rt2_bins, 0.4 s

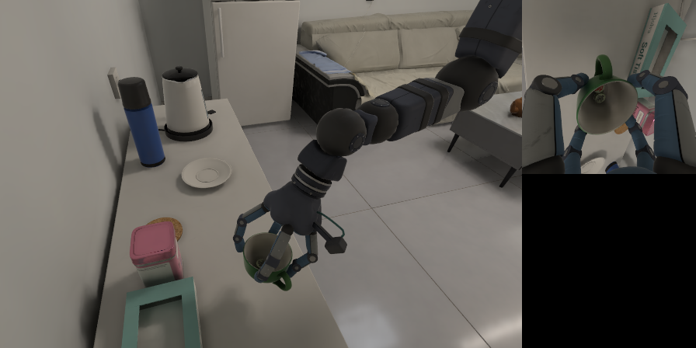R 190 -428 105, 23 -45 -86, -33 -87 36, 79, tips 0 -50 146, 47 0 146, 0 45 146, -48 0 146. Base. Camera 484 -457 522, -79 5 -61, 6 100 1

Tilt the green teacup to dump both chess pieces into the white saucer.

0 128 128 128 128 128 128 146 128 128 128 128 128 128 128 128 128 128 128 128 68 106 154
